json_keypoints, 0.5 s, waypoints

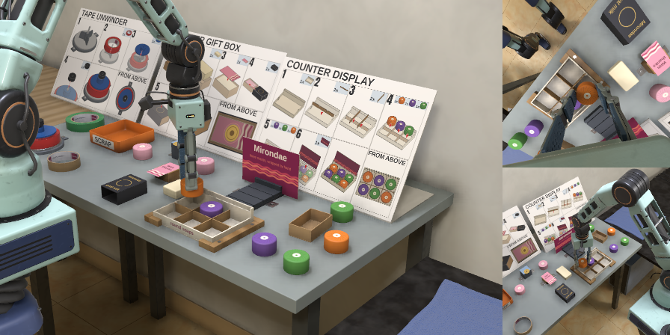R 481 64 89, 1 0 -100, 48 88 0, 47. Base. Camera -462 -1049 739, 66 64 -40, 70 -71 0
{"arm": {"points": [480.2, 64.1, 209.2, 464.9, 34.5, 89.2, 497.2, 93.5, 89.3]}, "base": [0.0, 0.0, 0.000]}

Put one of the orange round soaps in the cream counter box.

{"arm": {"points": [479.1, 62.5, 183.9, 466.4, 37.7, 63.6, 493.9, 88.3, 64.1]}, "base": [-0.2, 0.0, 0.000]}
